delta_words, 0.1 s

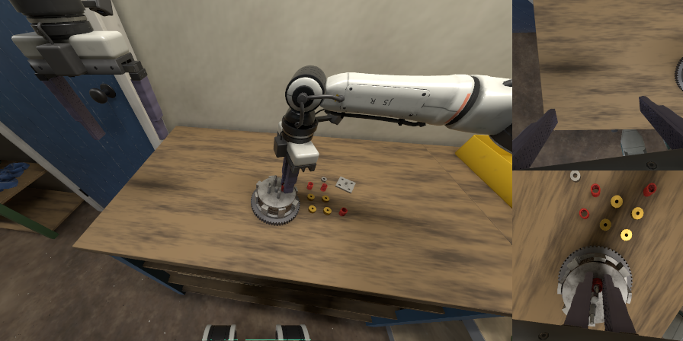R 86 371 303, 0 100 0, 17 0 -99, 16. L -270 204 312, 0 100 0, 100 0 0, 128. Base. Head 0 46. Camera 455, 0 72 70, 100 0 0

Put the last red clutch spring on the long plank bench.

R up 15 close 16 L right 0 B500500500 E500499
